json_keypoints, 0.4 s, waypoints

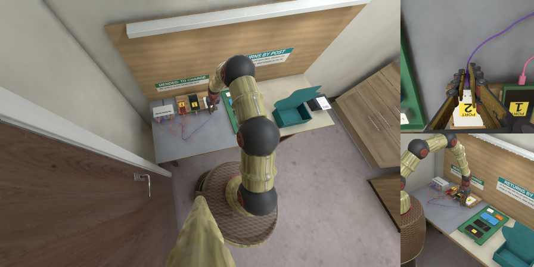R 622 192 54, 0 -1 -100, -37 93 -1, 9. Base. Camera 36 203 1055, 35 5 -93, 14 -99 0
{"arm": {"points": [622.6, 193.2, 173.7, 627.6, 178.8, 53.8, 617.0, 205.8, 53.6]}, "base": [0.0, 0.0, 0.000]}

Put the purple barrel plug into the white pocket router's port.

{"arm": {"points": [632.4, 196.9, 177.3, 636.1, 186.8, 57.4, 628.7, 205.4, 57.2]}, "base": [0.1, 0.2, 0.000]}
